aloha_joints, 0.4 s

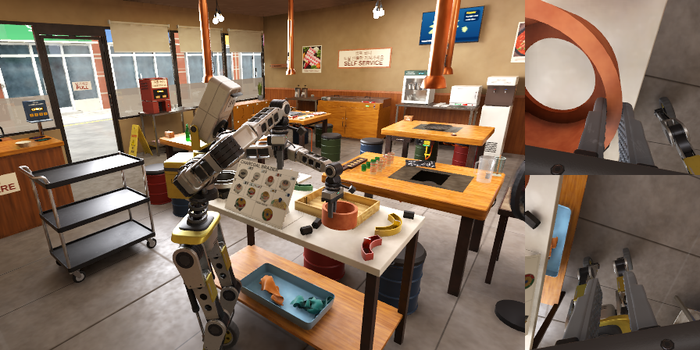R joints 129 34 -91 95 -56 107 -115, 382 -133 433, 1 0 -100, 0 -100 0, 24. L joints 93 4 -108 43 106 -80 6, 586 62 146, 0 -1 -100, -53 -85 1, 13. Torso joints 473. Base. Camera 529 -1289 798, -17 93 -33, 98 17 -3
[1.630, 0.064, -1.888, 0.752, 1.854, -1.396, 0.097, 0.12, 2.248, 0.597, -1.595, 1.652, -0.975, 1.864, -2.003, 0.22, 0.473, 0.000, 0.000, 0.000]

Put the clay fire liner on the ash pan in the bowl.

[1.641, 0.060, -1.898, 0.767, 1.841, -1.401, 0.117, 0.00, 2.249, 0.601, -1.595, 1.658, -0.974, 1.863, -2.000, 0.22, 0.473, 0.000, 0.000, -0.002]
